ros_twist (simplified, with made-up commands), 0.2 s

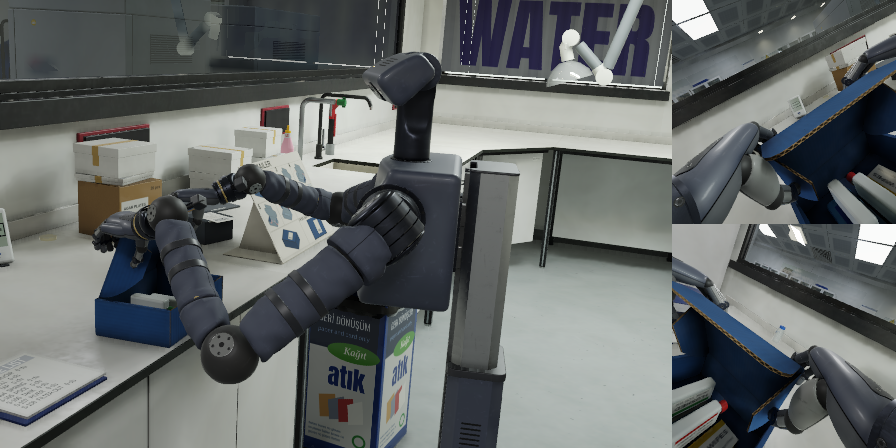R 597 -140 177, 37 33 -87, 87 22 45, 48, tips 14 15 124, 21 78 126, 4 78 125, -12 79 122, -27 81 109. L 615 65 178, 32 -38 -87, -83 34 -45, 46, tips 15 -16 124, 21 -77 126, 4 -78 125, -12 -78 122, -27 -81 109. Base. Camera -36 1468 622, 15 -96 -23, -98 -17 6

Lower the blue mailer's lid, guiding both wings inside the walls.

right_twist: {linear: {x: -0.048, y: 0.006, z: -0.030}, angular: {x: -0.04, y: -0.52, z: 0.01}}
right_gripper: {position: 0.047}
right_thumb: {thumb_x: 0.000, thumb_y: 0.000, thumb_z: 0.000}
right_index: {index_x: 0.000, index_y: 0.000, index_z: 0.000}
right_middle: {middle_x: 0.000, middle_y: 0.000, middle_z: 0.000}
right_ring: {ring_x: 0.000, ring_y: 0.000, ring_z: 0.000}
right_little: {little_x: 0.000, little_y: 0.000, little_z: 0.000}
left_twist: {linear: {x: -0.050, y: 0.004, z: -0.032}, angular: {x: -0.07, y: -0.53, z: 0.04}}
left_gripper: {position: 0.044}
left_thumb: {thumb_x: 0.000, thumb_y: 0.000, thumb_z: 0.000}
left_index: {index_x: 0.000, index_y: 0.000, index_z: 0.000}
left_middle: {middle_x: 0.000, middle_y: 0.000, middle_z: 0.000}
left_ring: {ring_x: 0.000, ring_y: 0.000, ring_z: 0.000}
left_little: {little_x: 0.000, little_y: 0.000, little_z: 0.000}
cmd_vel: {linear: {x: 0.000, y: 0.000}, angular: {z: 0.00}}
